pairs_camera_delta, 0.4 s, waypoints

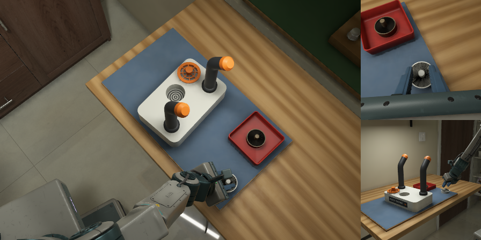R 139 178 1085, 59 3 80, 39 86 -32, 29. Camera 1146, 0 -35 -94

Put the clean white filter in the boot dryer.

position x=+4 y=+5 z=+17
